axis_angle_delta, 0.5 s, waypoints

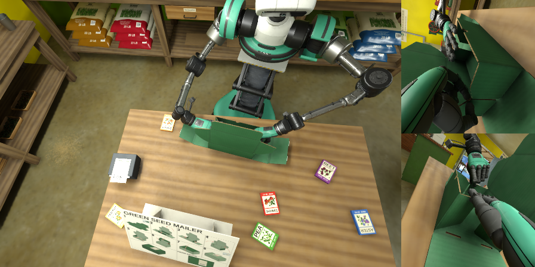R 547 -119 792, -7 48 -87, 11 87 48, 28, tips 55 104 74, 26 141 100, 4 153 102, -17 145 97, -40 125 83. L 563 106 837, 54 -6 -84, -6 99 -11, 1, tips 18 -33 107, 19 -53 107, 6 -45 62, -10 -43 56, -22 -42 51. Base. Camera 975 15 1778, -36 -18 -91, -37 93 -4

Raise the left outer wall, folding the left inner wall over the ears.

right position: -0.2 0.1 -1.7; rotation: -0.55 0.84 0.00 2.9; gripper: 3.0; thumb: 0.0 -0.2 0.4; index: 0.1 0.2 -0.3; middle: 0.0 -0.1 0.0; ring: 0.0 0.0 0.0; little: -0.1 -0.9 1.0
left position: -2.1 3.9 6.0; rotation: -0.57 0.61 0.56 16.6; gripper: 2.5; thumb: -0.3 1.7 0.1; index: -0.3 -2.2 0.1; middle: 0.0 0.1 1.1; ring: 0.0 0.2 0.8; little: 0.0 0.2 0.6
base: 0.0 0.0 0.0
